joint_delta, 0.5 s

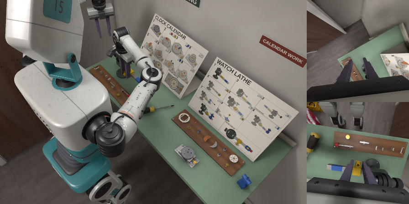R joints 86 -17 -83 60 -97 95 82, 434 151 81, 0 0 -100, 10 99 0, 33. L joints 95 58 -75 86 -89 110 -88, 488 376 198, 0 0 -100, 89 -45 0, 42. Torso joints 390. Base. Camera -119 -585 1003, 44 42 -79, 70 -72 1

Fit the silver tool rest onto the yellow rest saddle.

R532528527538523534507517 L508518454646546454683496 B500500500
